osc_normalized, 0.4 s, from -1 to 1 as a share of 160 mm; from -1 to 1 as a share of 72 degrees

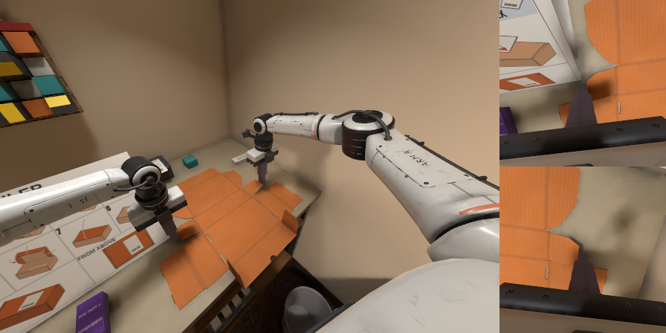R 604 -319 854, 0 -1 -100, 27 -96 1, 0. L 502 56 853, 0 1 -100, 27 -96 -1, 0. Base. Camera 147 -38 1348, 71 -34 -62, -44 -90 0

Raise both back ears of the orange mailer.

[0.000, 0.013, 0.080, 0.000, 0.000, 0.000, 1.00, 0.001, -0.016, 0.080, 0.000, 0.000, 0.000, 1.00, 0.000, 0.000, 0.000]
